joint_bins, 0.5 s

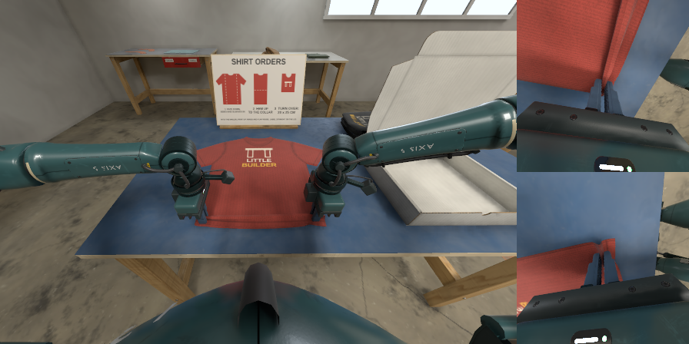R joints 114 38 -126 118 -83 63 -18, 388 -158 18, 1 0 -100, -100 -1 -1, 7. L joints 90 45 -99 119 -94 82 -15, 382 153 17, -1 0 -100, -100 -1 1, 8. Torso joints 292. Base. Head 0 42. Camera 113 0 426, 74 0 -67, 0 -100 0

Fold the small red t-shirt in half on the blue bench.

147 135 142 132 152 149 121 4 144 131 142 134 149 144 129 19 128 128 128 128 128 128
